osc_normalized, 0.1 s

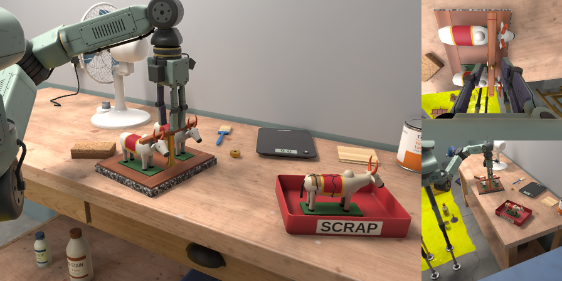R 623 -124 144, 1 -1 -100, -24 -97 0, 38. Base. Camera -98 -557 417, 85 38 -36, 42 -91 2

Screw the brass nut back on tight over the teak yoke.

[0.045, -0.027, 0.080, 0.000, 0.002, 0.062, 0.36, 0.000, 0.000, 0.000]
